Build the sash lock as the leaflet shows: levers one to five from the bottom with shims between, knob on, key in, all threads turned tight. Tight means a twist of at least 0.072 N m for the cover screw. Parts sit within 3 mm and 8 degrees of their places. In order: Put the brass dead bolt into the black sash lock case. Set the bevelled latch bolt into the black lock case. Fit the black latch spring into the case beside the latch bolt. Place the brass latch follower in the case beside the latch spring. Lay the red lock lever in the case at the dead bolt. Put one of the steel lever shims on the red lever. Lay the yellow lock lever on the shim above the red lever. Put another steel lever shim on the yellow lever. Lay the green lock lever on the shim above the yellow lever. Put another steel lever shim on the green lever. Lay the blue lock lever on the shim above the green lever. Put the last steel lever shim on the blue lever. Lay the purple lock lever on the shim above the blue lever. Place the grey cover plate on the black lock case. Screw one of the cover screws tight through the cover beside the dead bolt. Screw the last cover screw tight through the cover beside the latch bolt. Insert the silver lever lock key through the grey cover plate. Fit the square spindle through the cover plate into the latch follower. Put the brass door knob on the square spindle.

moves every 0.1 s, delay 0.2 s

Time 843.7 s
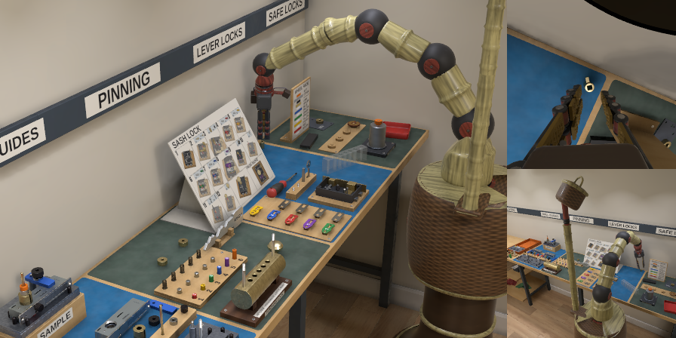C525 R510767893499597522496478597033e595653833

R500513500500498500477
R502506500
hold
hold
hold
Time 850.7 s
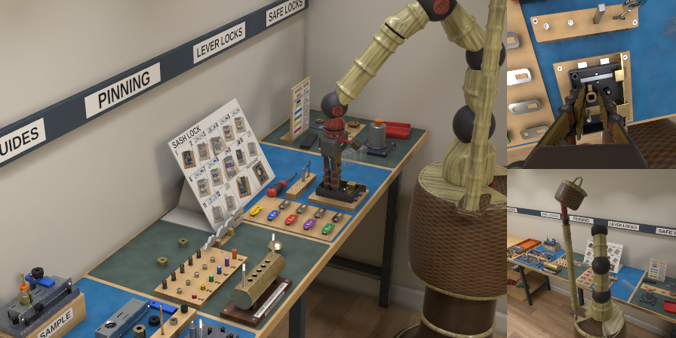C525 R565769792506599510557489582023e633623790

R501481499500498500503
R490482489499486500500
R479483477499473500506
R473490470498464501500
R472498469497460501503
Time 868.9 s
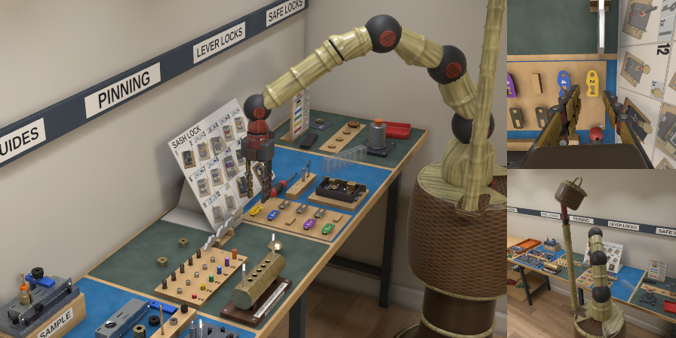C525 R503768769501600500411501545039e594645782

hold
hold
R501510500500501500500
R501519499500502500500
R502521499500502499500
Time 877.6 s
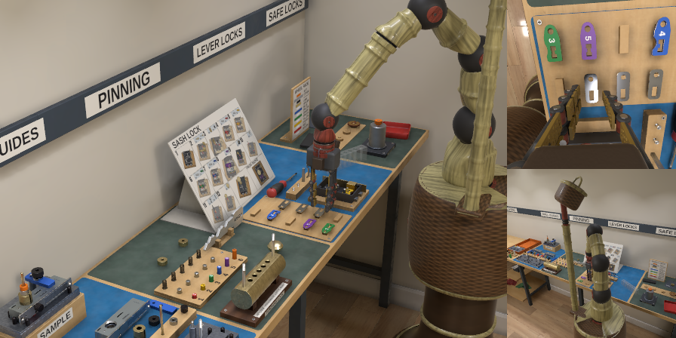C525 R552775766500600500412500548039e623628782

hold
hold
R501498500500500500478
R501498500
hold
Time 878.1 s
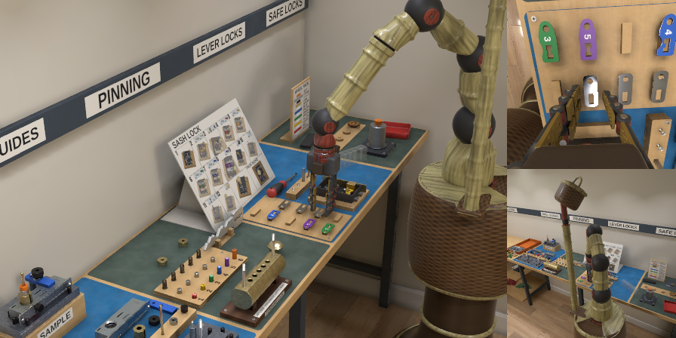C525 R552776766500600500412500548039e622629781

hold
hold
hold
hold
hold
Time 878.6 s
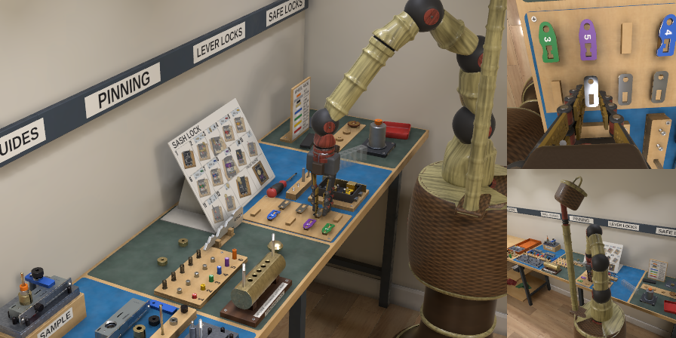C525 R552776766500600500412500548024e622629781

R501498501500500500492
hold
hold
R502499500
hold
hold
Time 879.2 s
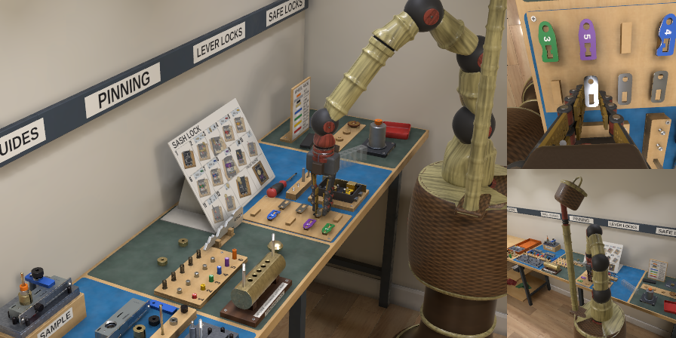C525 R552776766500600500412500548023e622629781

hold
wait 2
R502489501
R505479504
R513472514
R523473525
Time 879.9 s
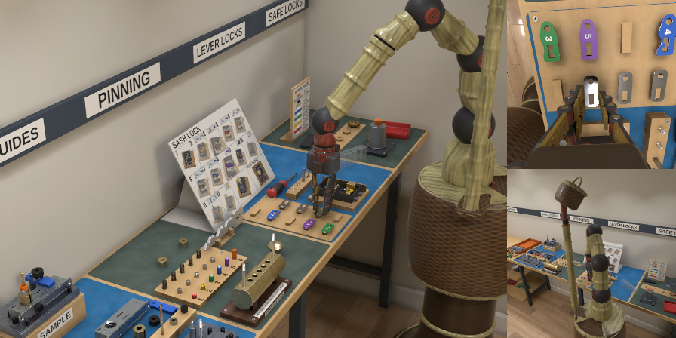C525 R554771767500600500412500548023e625627782

R531476535
R535480539
R536483539
R533486536
R526494529
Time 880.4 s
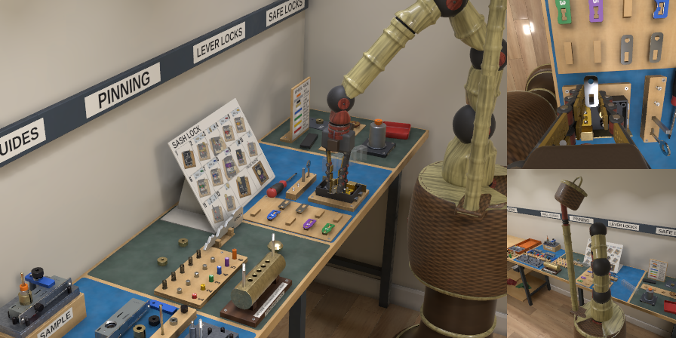C525 R569761784499600499412500548023e643619790

R519503521
R511511512
R505513506
R502509502501500500500
hold
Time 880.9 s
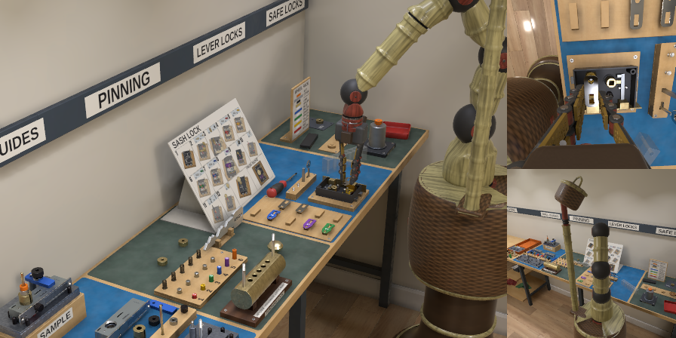C525 R576765792500600500412500548023e648618792

hold
hold
R501502500499499500500
R500506500
R501508501499499501500
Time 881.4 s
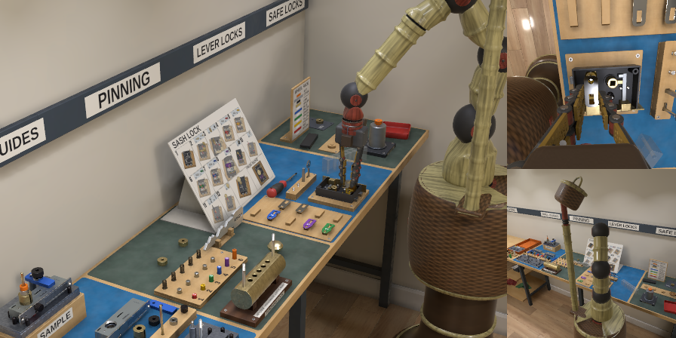C525 R576765792500600500412500548023e647619792

R501509501
R502511500
R502512500
R501507500
R501501501500500500500
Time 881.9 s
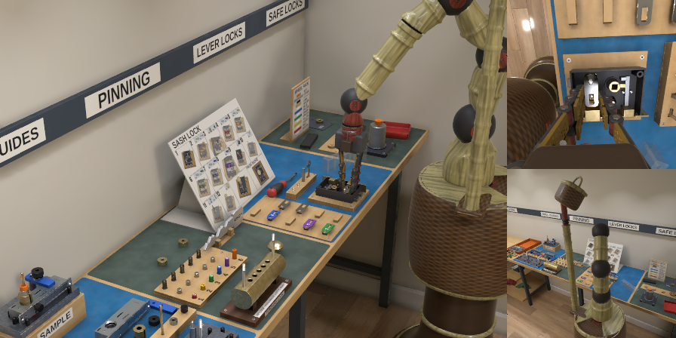C525 R576771792499600500412500547023e643621792

hold
hold
R501499500500500500510
R501499500500500500507
hold
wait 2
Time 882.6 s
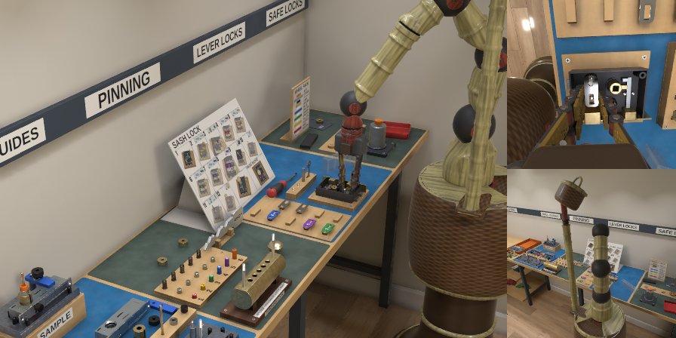C525 R576772792500600500412500547023e642621792

hold
R502493501
R502483501
R501477500
R501477500
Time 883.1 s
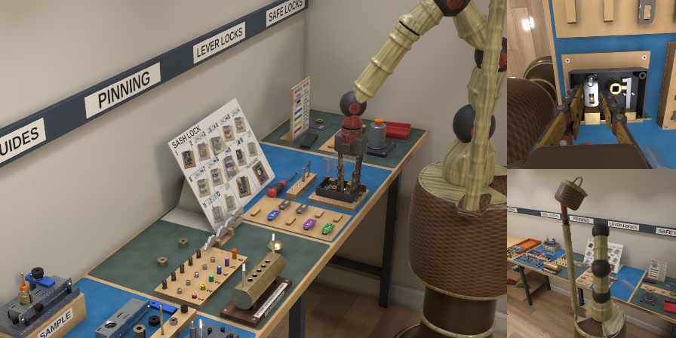C525 R576770792500600500412500547030e644620792

R498480491
R491480474
R485486457500500500503
R482495449
R481502446499500499505
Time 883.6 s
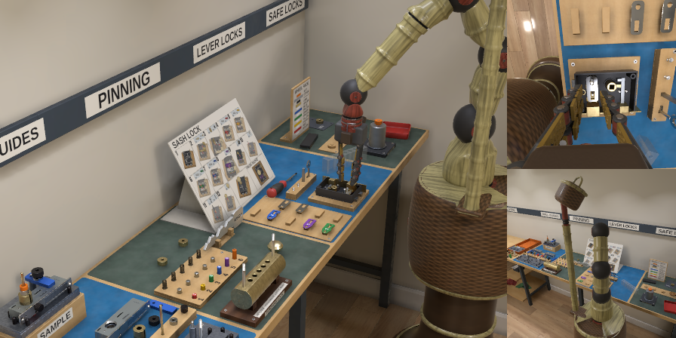C525 R572760783499600500412499547030e648618790

R481504446
R481504445499500500506
R482505446
R483505449
R485506455
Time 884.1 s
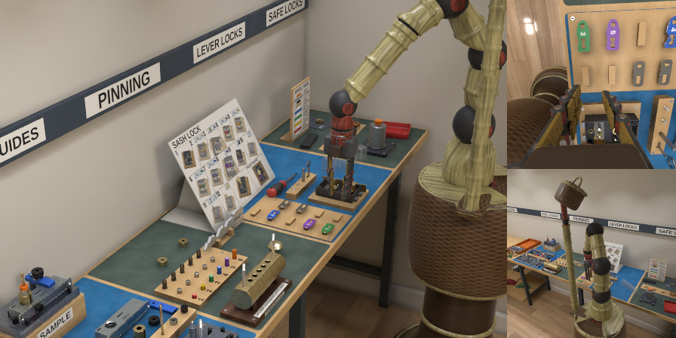C525 R562762755500600501412500547037e635622780

R489509467
R494513482
R498511494
R501505499
hold
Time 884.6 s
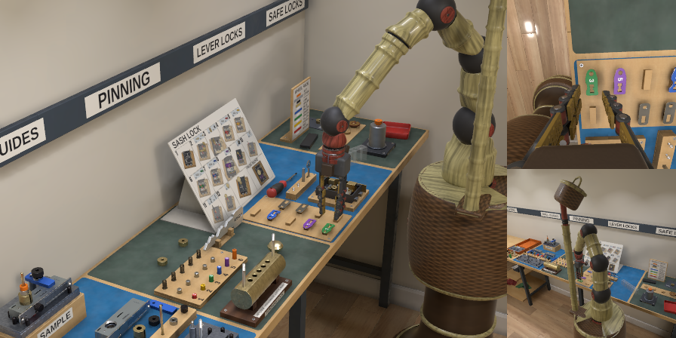C525 R556768740500600501412500547037e627627772

hold
hold
R500510500500501500500
R500519501
R501521501500501500500
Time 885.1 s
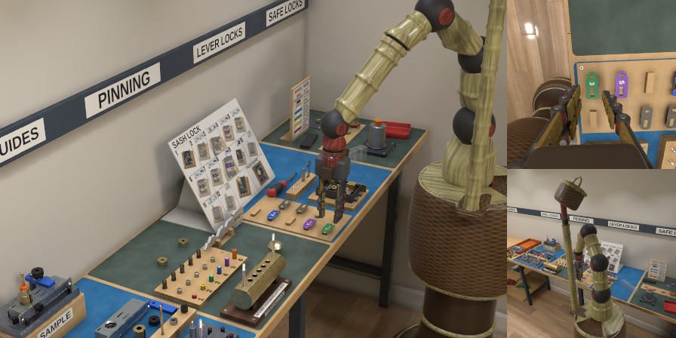C525 R556768740500600500412500547037e626627772

R501513500
R501505500
hold
hold
R501498501500500500482
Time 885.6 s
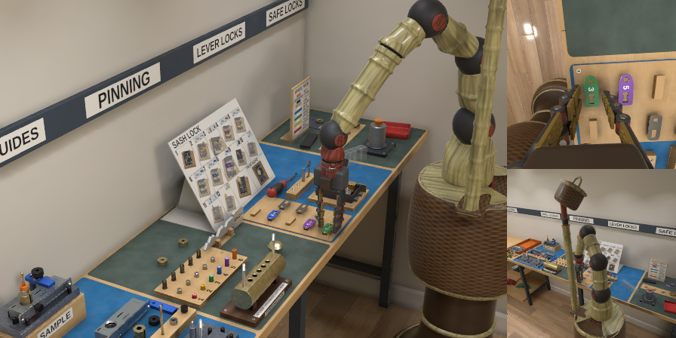C525 R556776740500600500412500548037e622630770

hold
hold
hold
R502498500
hold
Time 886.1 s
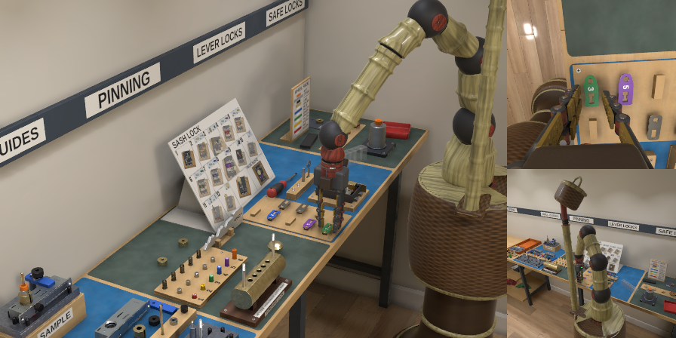C525 R556776741500600500412500548031e622630770

hold
hold
R501498500500500500492
hold
hold
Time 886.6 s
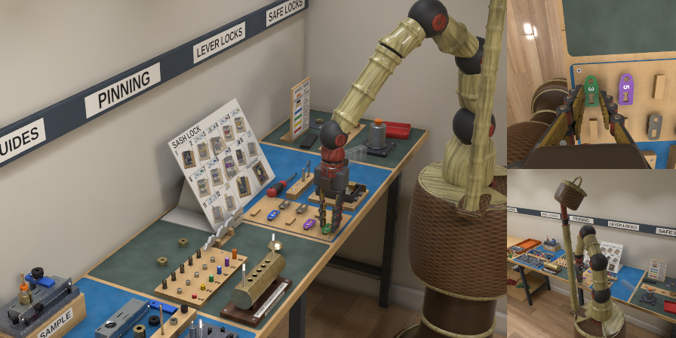C525 R556776740500600500412500548025e622630770

hold
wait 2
R501488501
R502477504
R507469515
R513470529
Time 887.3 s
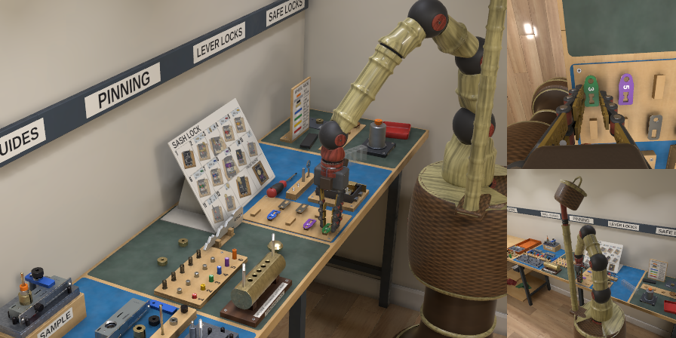C525 R556772741500600500412500548025e625628772

R518476544
R521483554
R523488558
R523488559
R523488558
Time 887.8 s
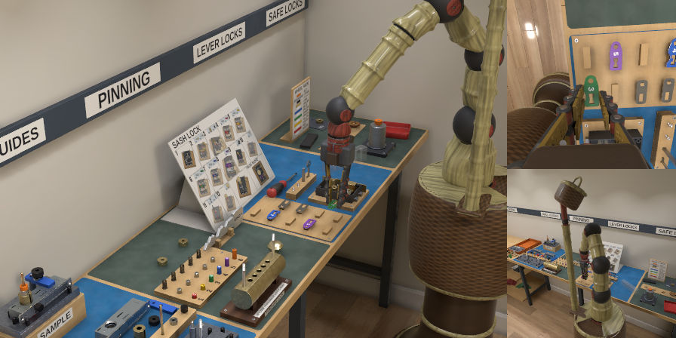C525 R565761763500600499412500548025e639620784

R523489556
R520494548
R516500538
R510507524502500499500
R505512513
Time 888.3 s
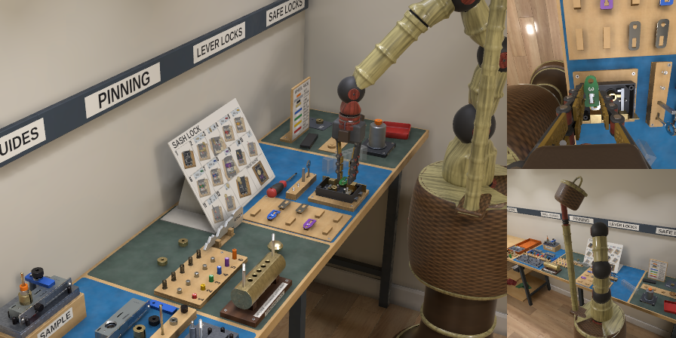C525 R575758788500600499412500548025e651617792

R502515506
R502516503
R502510502
R502503501
hold
